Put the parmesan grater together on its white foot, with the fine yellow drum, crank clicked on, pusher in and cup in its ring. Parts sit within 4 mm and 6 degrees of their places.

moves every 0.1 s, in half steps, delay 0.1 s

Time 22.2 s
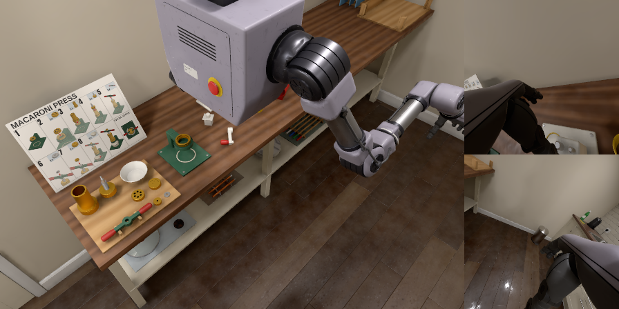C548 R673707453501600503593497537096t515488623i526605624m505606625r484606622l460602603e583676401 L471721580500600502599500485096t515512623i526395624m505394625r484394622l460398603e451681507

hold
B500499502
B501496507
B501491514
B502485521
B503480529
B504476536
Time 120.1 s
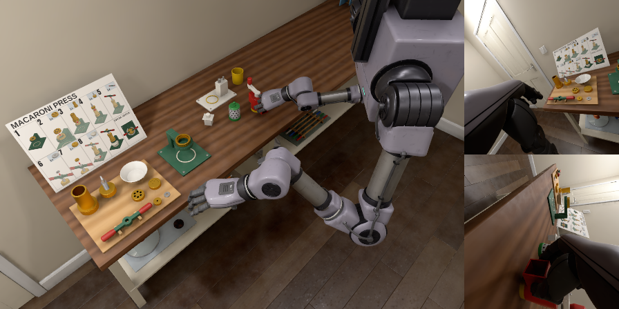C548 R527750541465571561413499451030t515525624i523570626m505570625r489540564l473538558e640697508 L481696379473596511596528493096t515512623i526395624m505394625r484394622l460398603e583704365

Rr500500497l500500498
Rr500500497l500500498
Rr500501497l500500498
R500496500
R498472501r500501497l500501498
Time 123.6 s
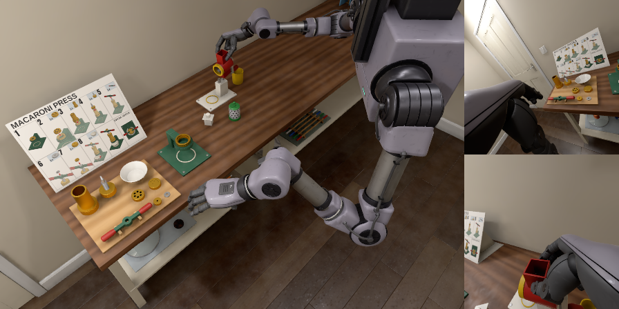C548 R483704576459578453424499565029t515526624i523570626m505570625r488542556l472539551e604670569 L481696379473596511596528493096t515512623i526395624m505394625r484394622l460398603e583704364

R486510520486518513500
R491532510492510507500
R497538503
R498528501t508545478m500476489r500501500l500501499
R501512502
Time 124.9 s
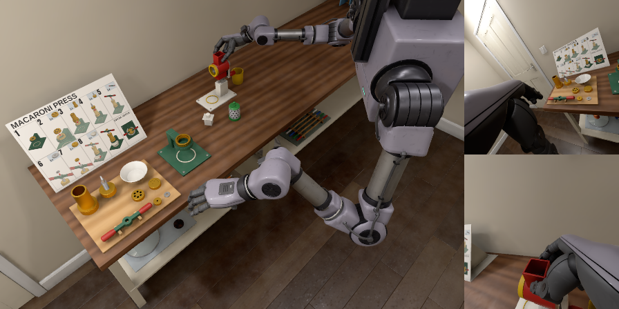C548 R480709579448571452431499573029t516525624i523570626m505569625r488543556l472540551e603676565 L481696379473596511596528493096t515512623i526395624m505394625r484394622l460398603e583704365

R500508500
R500510500
R500510500
R501510502
R500510500
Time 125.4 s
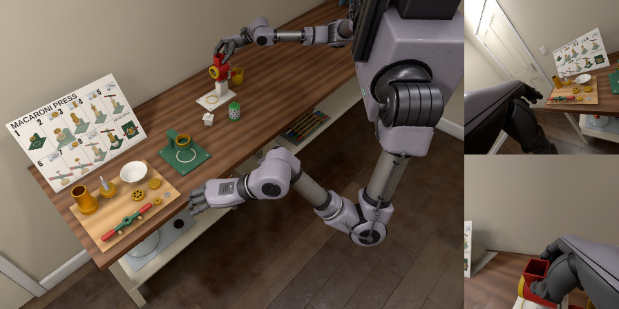C548 R480711579450572452430499571029t516525624i523570626m505570625r488543556l472540551e602677564 L481696379473596511596528493096t515512623i526395624m505394625r484394622l460398603e583704365

R500510500t505545477
R500512500
R500510500
R500510500
R500508500
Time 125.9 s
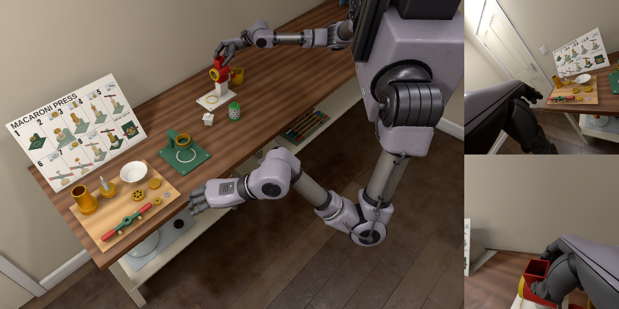C548 R481714579450572452430499571029t515525624i522570626m505570625r488543556l472540551e602679562 L481696379473596511596528493096t515512623i526395624m505394625r484394622l460398603e583704365

hold
hold
hold
R500500500
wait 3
R500500500
hold
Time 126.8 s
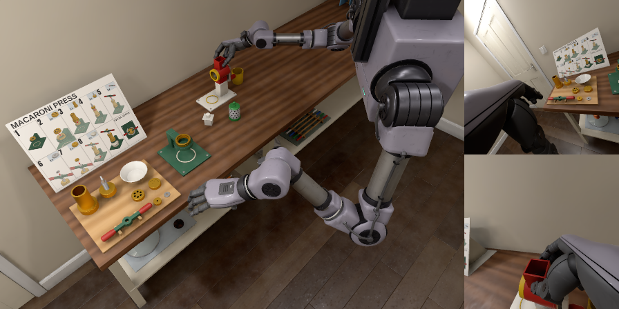C548 R481715579450572452430499572029t515525624i522570626m505570625r488543556l472540551e601679562 L481696379473596511596528493096t515512623i526395624m505394625r484394622l460398603e583704365

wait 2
Rt505537485i498478493m500481492
Rt502515496i499491498m500492497
Rt500499500i500501500m500500501
Rm500501500
Ri500501500
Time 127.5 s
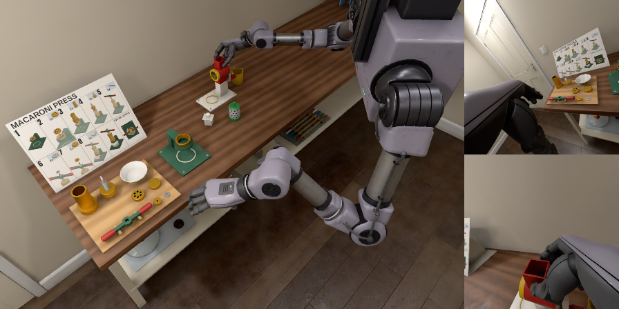C548 R481715579450572452430499572033t515523624i523571626m505571626r488543556l472540551e601679562 L481696379473596511596528493096t515512623i526395624m505394625r484394622l460398603e583704365

Rt500501500i500501500m500501500
Rt500499500i500502500m500502500
Rt500494500i501506500m500506500r500499502l500499502
Rt500490500i501508500m500509500r500499505l500499504
Rt500493500i501505500m500506500r500499505l500499505
Rt500498500i500501500m500502500r500499505l500499505
Rm500499500r500499504l500499504
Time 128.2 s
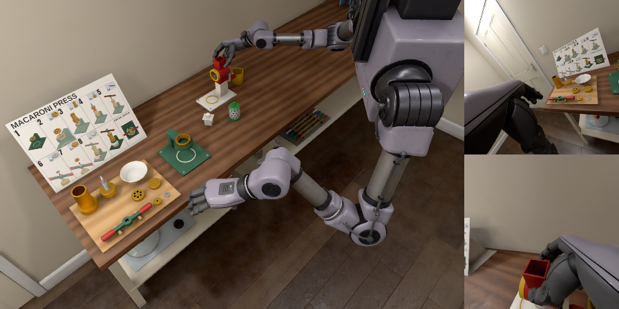C548 R481715579450572452430499572050t515514625i523579626m505580626r488542560l473539554e601679562 L481696379473596511596528493096t515512623i526395624m505394625r484394622l460398603e583704365

Rr500498504l500499503
Rm500499500l500499502
Rr500499502
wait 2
R513482513
R522460522t500499500i500502500m500501500
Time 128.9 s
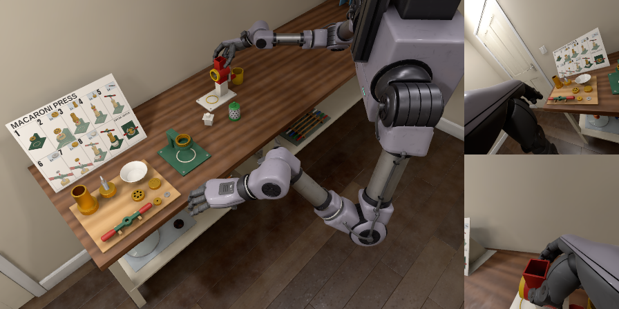C548 R481715579450572452430499572049t515515625i523578626m505579626r489540566l473538559e601679562 L481696379473596511596528493096t515512623i526395624m505394625r484394622l460398603e583704365

R523432517506498500500t500495500i500505500m500505500
R509420497514494497500t500493500i501507500m500507500
R494430470523492492500t500494500
R484454453528490490500
R477480440531488487500
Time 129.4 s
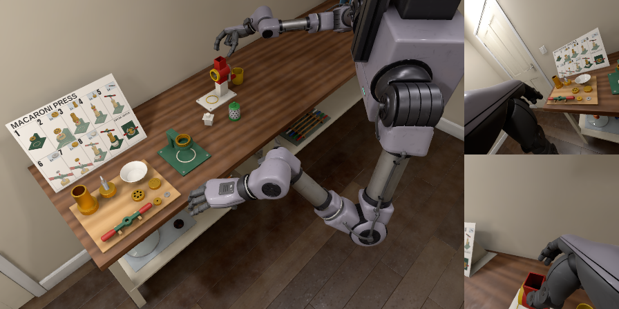C548 R484700580453578458428494569061t515509625i524585626m505585626r489540566l473538559e606665572 L481696379473596511596528493096t515512623i526395624m505394625r484394622l460398603e583704364

R473498435531486485500m500501500
R470514430528484484500
R469528422528482484500
R468542420526480483500
R469552417525478481500
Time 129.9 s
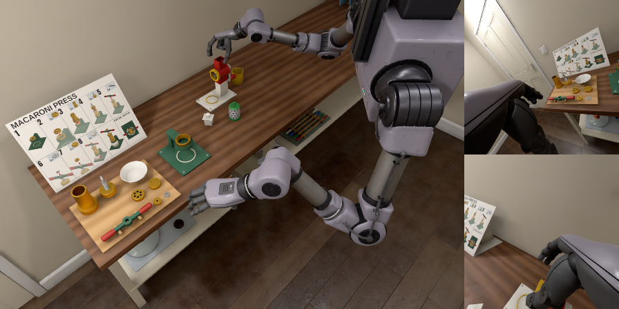C548 R477701564469592475419487557064t515507625i524586626m505586626r489540566l473538559e590687553 L481696379473596510596528493096t515512623i526395624m505394625r484394622l460398603e583704365

R469560417523478481500
R469566417521476482500
R473572421518476483500
R475572426516478484500
R476576430516478484500
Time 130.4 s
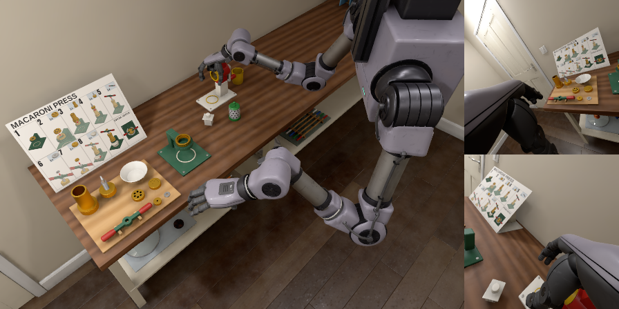C548 R470716544487599489407492537064t515507625i524586626m505586626r489540566l473538559e573699522 L481696379473596510596528493096t515512623i526395624m505394625r484394622l460398603e583704365

R478576436514480487500
R484576446511482490500
R489570462508486493500
R495558479
R497548491502498499500
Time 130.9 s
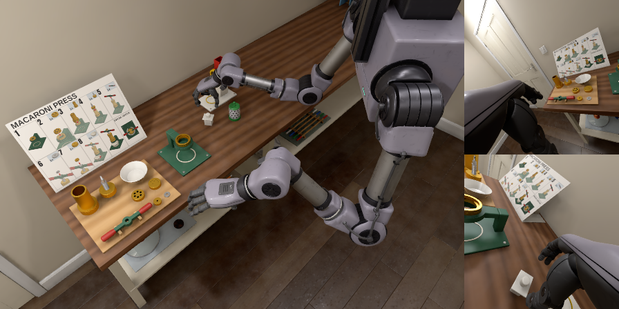C548 R466736529500600499402500520064t515507625i524586626m505586626r489540566l473538559e567700505 L481696379473596510596528493096t515512623i526395624m505394625r484394622l460398603e583704365

R501528496
R500512500
hold
hold
hold
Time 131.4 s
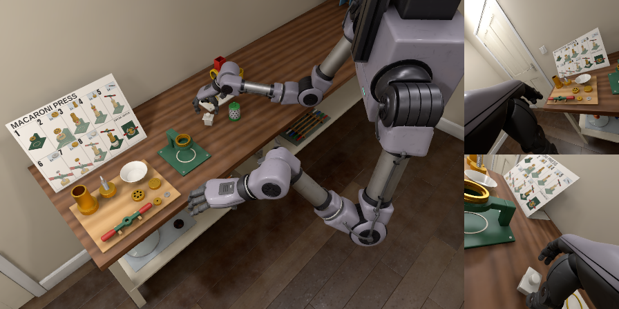C548 R465742528500600500402500520064t515507625i524586626m505586626r489540566l473538559e567700503 L481696379473596511596528493096t515512623i526395624m505394625r484394622l460398603e583704365

hold
R500518500500498500500
R502536499t500501500m500498500
R502544499t500504500i500497500m500496500
R500536500t500505500i500499500m500497500r500500499
R500520500t501500500r500501500
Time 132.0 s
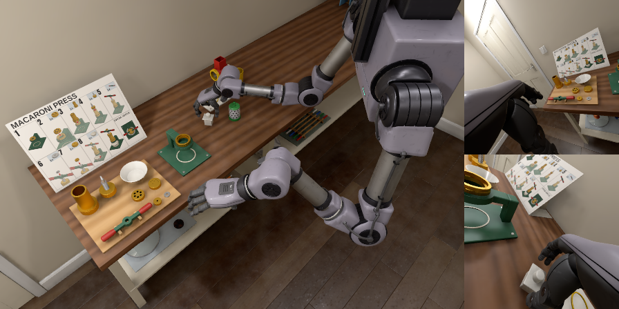C548 R466748528500600500402500519061t515509625i524585626m505584626r489540566l473538559e567700503 L481696379473596511596528493096t515512623i526395624m505394625r484394622l460398603e583704365

R500506500t500501500i500498500m500499500
Rt500506499i500497499m500496499r500500499
Rt500501500i500500499m500498500r500499500
Rt500502500i500498500m500496500
Rt500504500i499495500m500494500r500500501
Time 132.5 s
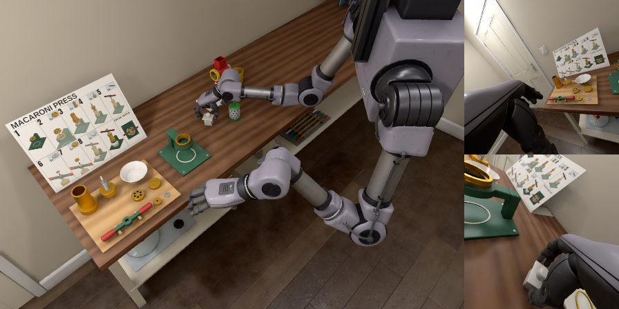C548 R465751528500600500402500519052t515514624i524582625m505581625r489540565l473538559e567700503 L481696379473596511596528493096t515512623i526395624m505394625r484394622l460398603e583704365

Rt500508500i499491500m500491500
Rt500510500i499490500m500490500
Rt500499500i499489500m500501500
Rt500504499i500499500m500498499
Rt501513498i500499499m500495498r500500497l500500498
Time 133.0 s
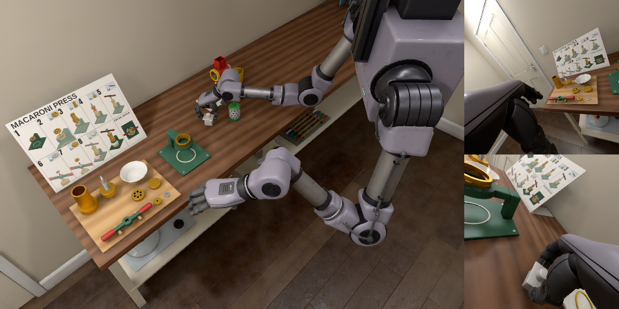C548 R465750528500600500402500519043t515516625i523573626m505574626r489540566l473538559e567700503 L481696379473596511596528493096t515512623i526395624m505394625r484394622l460398603e583704365

Rt502522496i500496499m500491498
Rt502521496i499492498m500490497r500500497l500500497
Rt502521496i499490498m500488497r500500497
Ri499489498r500500497l500500498
Rr500500497l500500498
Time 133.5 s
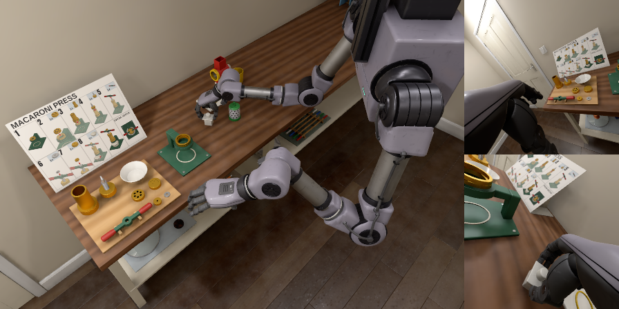C548 R465750528500600500402500519041t515518624i523574625m505574625r489540562l473538556e567700503 L481696379473596511596528493096t515512623i526395624m505394625r484394622l460398603e583704365

Rr500500497l500500498
hold
R500496500i499491499r500501498l500501498
R500474500
R504448501500498500500
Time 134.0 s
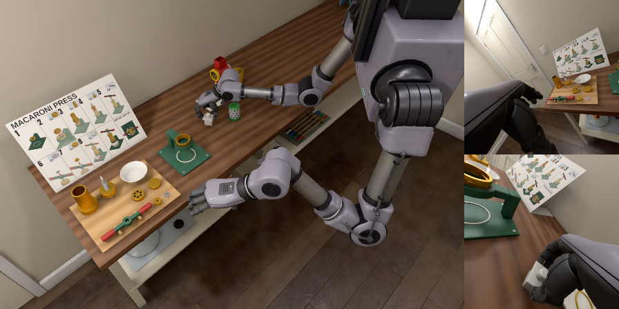C548 R465750528500600500402500519041t515518624i523574625m505574626r489540558l473538553e567700503 L481696379473596511596528493096t515512623i526395624m505394625r484394622l460398603e583704365

R521428505500488500500i499490498r500501499l500501499
R538418512500478500500
R548418524500468500500
R548424534500464500500r500501499l500501499
R541426545499462498500
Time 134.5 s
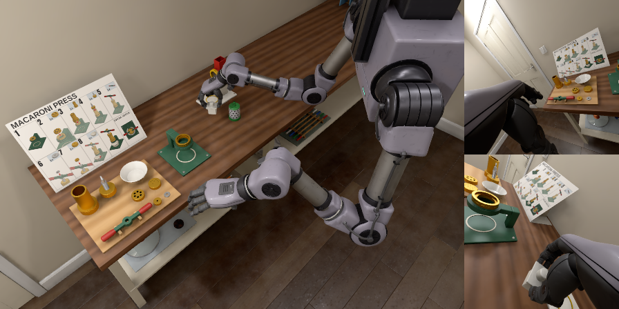C548 R472733530499600500400499506041t515518624i523574625m505573626r488542557l472539552e572702509 L481696379473596511596528493096t515512623i526395624m505394625r484394622l460398603e583704364

R534430550499462498500
R528430556498462501500
R525432561498462501500
R520436565497464499500
R514436571500464500500
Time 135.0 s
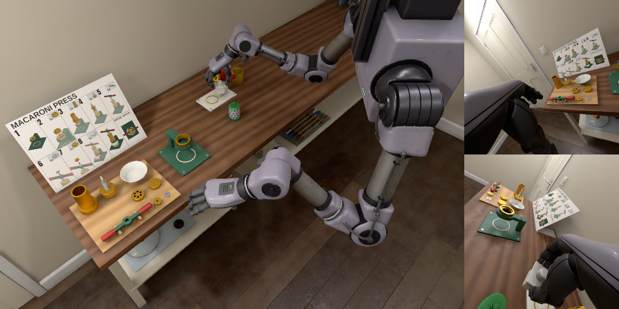C548 R481715543499600500404499473041t515518624i523574625m505573626r488543556l472540551e578695537 L481696379473596511596528493096t515512623i526395624m505394625r484394622l460398603e583704364

R508438578500462500500
R503440583498462501500
R498444585498464501500
R494450587500466500500
R488462580500470500500
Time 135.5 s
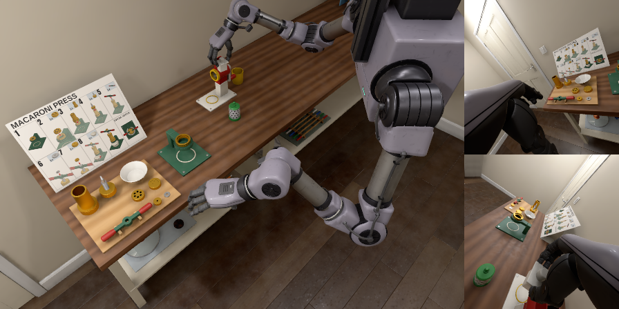C548 R483700562499600500418499443041t515518624i523574625m505573626r488543556l472540551e576676560 L481696379473596511596528493096t515512623i526395624m505394625r484394622l460398603e583704364

R484474571500476500500
R487500547500484500500
R491522524
R497524510
R499510504502500499500
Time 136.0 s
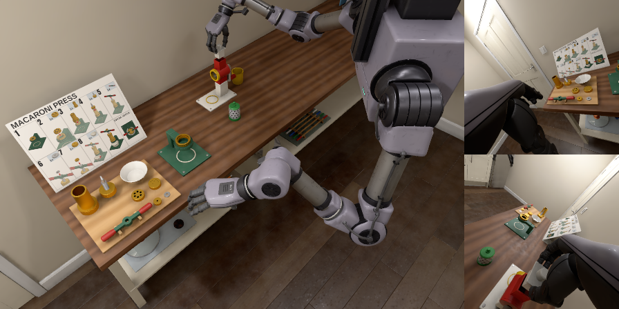C548 R480696577499600499430498429041t515518624i523574625m505573626r488543556l472540551e565667561 L481696379473596511596528493096t515512623i526395624m505394625r484394622l460398603e583704365

hold
hold
hold
R500504500498498501500
R500510500499498503500
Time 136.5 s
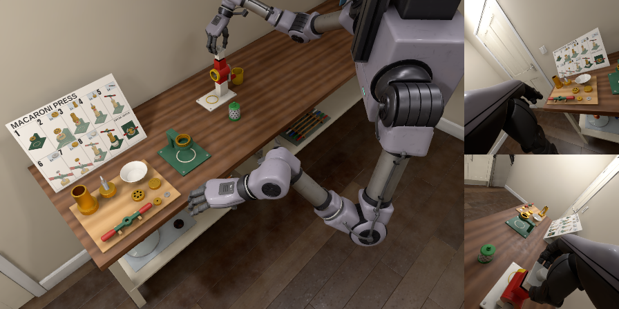C548 R480698578499600500430499429041t515518624i523574625m505573626r488543556l472540551e564668561 L481696379473596511596528493096t515512623i526395624m505394625r484394622l460398603e583704365

R500516500
R501520502
R501524502
R500528500
R500528500
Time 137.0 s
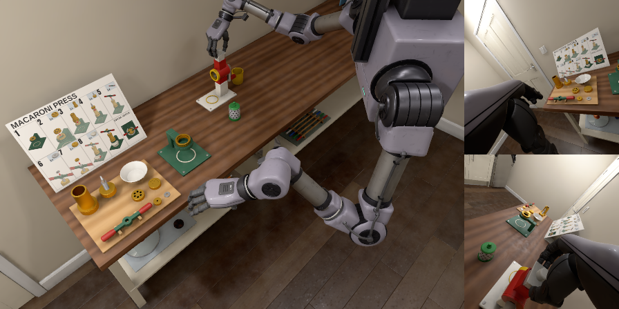C548 R480703578498600499431498428040t515518624i523574625m505573626r488543556l472540551e565669560 L481696379473596511596528493096t515512623i526395624m505394625r484394622l460398603e583704365

R500526500
R500522500
R500516500
R500510500
hold
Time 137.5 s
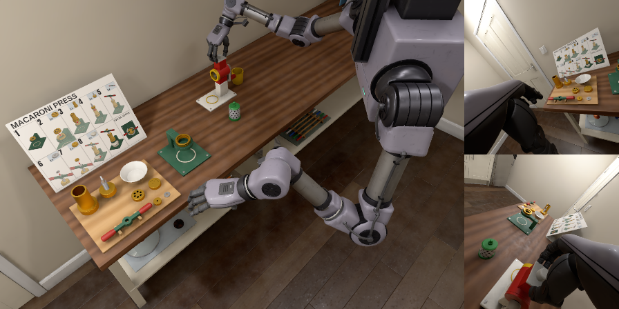C548 R480708578498600499431498428040t515518624i523574625m505573626r488543556l472540551e565671559 L481696379473596511596528493096t515512623i526395624m505394625r484394622l460398603e583704365

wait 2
Rt501511498i500495499m500494498
Rt500501500i500499500m500499500
Rt500499500i500501500m500501500
R500502500
Rt500499500i500501500m500501500
Ri500501500m500501500
Rt500496500i500505500m500505500
Rt500493500i501508500m500508500r500498505l500499504
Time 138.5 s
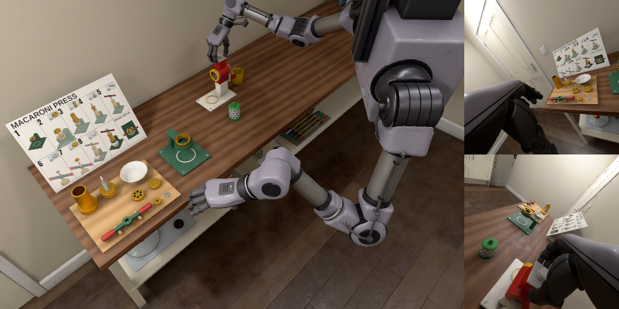C548 R480709578498600499431498428046t515515624i523576625m505576626r488543556l472540551e565671559 L481696379473596511596528493096t515512623i526395624m505394625r484394622l460398603e583704365

Rt500495500r500499505
Ri500503500r500499505l500499505
Rr500499505l500499504
Rr500499505l500499504
hold
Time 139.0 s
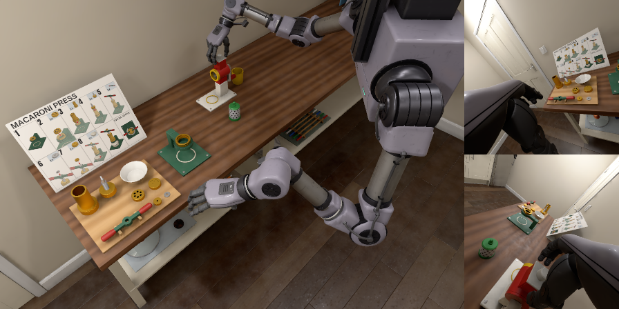C548 R480709578498600499431498428059t515510624i524584626m505583626r489540564l473538557e565671559 L481696379473596511596528493096t515512623i526395624m505394625r484394622l460398603e583704365

hold
R500472500
R502444506t500499500i500502500m500502500
R507436527496508499500t500495500i501505500m500506500
R515450550490518497500t500492500i501508500m500509500
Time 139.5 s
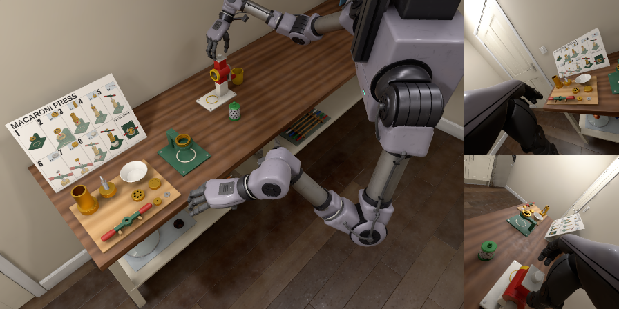C548 R480701579498600499430498428061t515509624i524585626m505585626r489540566l473538559e565669560 L481696379473596511596528493096t515512623i526395624m505394625r484394622l460398603e583704364

R522476564488528496500t500492500i501507500
R523502568486532496500
R527520565485536494500
R526526563485536494500
R526530557485536494500
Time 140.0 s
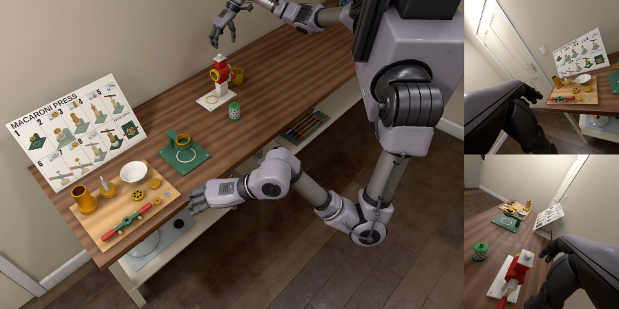C548 R486699595500599487414494450077t515500624i525593626m505593626r489540566l473538559e569662567 L481696379473596511596528493096t515512623i526395624m505394625r484394622l460398603e583704364

R523534549486534496500
R525540547486536496500
R524542540486534496500
R525546536485534494500
R524550532485536494500
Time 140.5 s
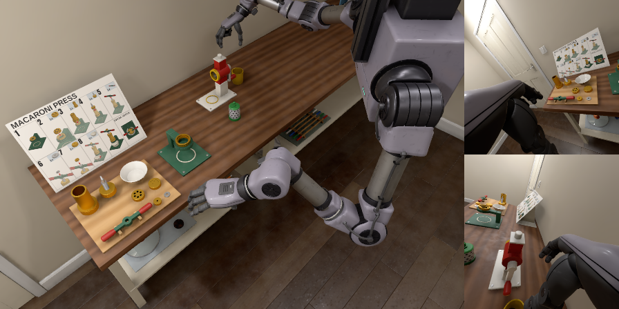C548 R493708606498597474402492479078t515500624i525593626m505593626r489540566l473538559e575660570 L481696379473596511596528493096t515512623i526395624m505394625r484394622l460398603e583704364

R522556526485536494500
R522560522488534496500
R522564516488534496500
R523566511488534496500
R518570502488532496500
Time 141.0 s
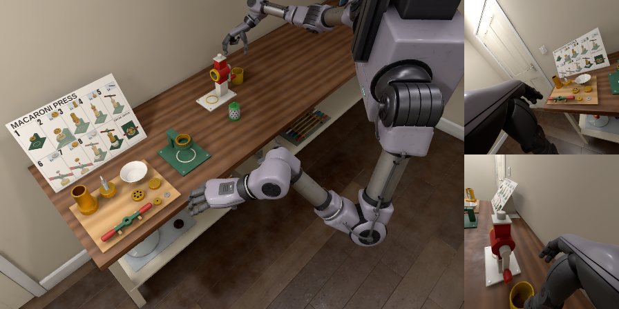C548 R498723611493593464401497511078t515500624i525593626m505593626r489540566l473538559e579663570 L481696379473596511596528493096t515512623i526395624m505394625r484394622l460398603e583704364

R513566494490524497500
R506558487493516498500
R502546489
R499528492
R499512498
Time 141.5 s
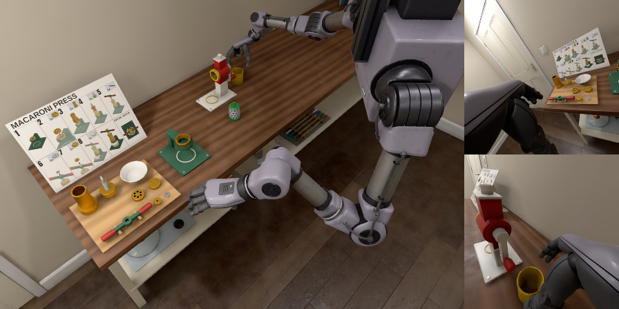C548 R501738609488590459404500527078t515500624i525593626m505593626r489540566l473538559e581669567 L481696379473596511596528493096t515512623i526395624m505394625r484394622l460398603e583704365

hold
hold
hold
R498514494500502500500
R497530491
R495538487
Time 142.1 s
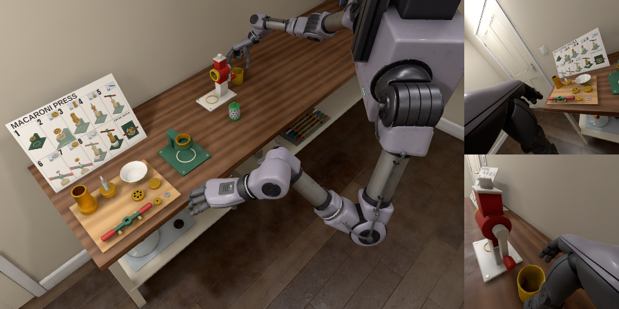C548 R500741609488590459404500528078t515500624i525593626m505593626r489540566l473538559e580670566 L481696379473596511596528493096t515512623i526395624m505394625r484394622l460398603e583704365

R495534487t500501500i500499500m500499500
R496528489t500504500i500496500m500497500
R499524490i500498500m500498499
R498514494t500501500
Rt500501500
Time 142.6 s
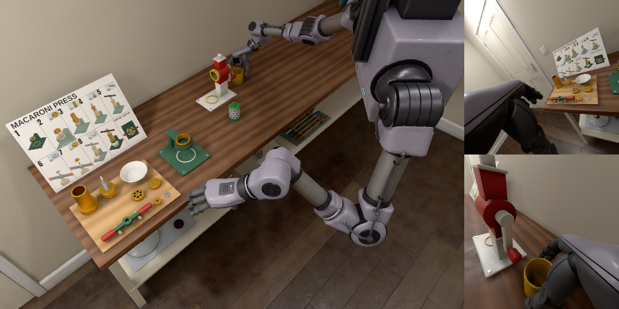C548 R499748606488590459404500528072t515503624i524590626m505590625r489540566l473538559e575672563 L481696379473596511596528493096t515512623i526395624m505394625r484394622l460398603e583704365

Rt500506500i500497500m500497500r500500499
R500500500t500501500i500499500m500498501r500500501
Rt500503500i500497500m500496501
Rt500505500i499494500m500493500r500500501
Rt500508500i499491500m500491500
